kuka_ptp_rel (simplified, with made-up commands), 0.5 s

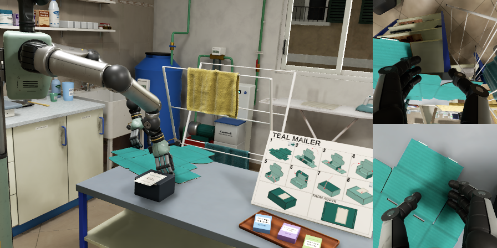R joints 82 50 -112 92 -54 -27 -102, 591 -363 28, 33 -19 -92, -61 -79 -5, 56, tips 0 -38 145, 23 36 146, 0 36 146, -23 33 146. L joints 85 24 -122 77 -31 9 -11, 619 67 19, 14 -41 -90, 93 36 -1, 56, tips 0 37 145, 23 -36 147, 0 -36 147, -23 -36 147. Torso joints 839. Base. Camera -34 -1772 639, 43 87 -25, 90 -43 5

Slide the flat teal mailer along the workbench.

R: PTP_REL {A1 -0.05, A2 -0.10, A3 0.16, A4 0.15, A5 -0.26, A6 -0.12, A7 0.67}
R: GRIP(56.0)
R: SET_ring({ring_x 0.0, ring_y 2.8, ring_z 0.7})
L: PTP_REL {A1 -0.05, A2 0.11, A3 -0.08, A4 -0.08, A5 0.20, A6 0.31, A7 -0.59}
L: GRIP(56.1)
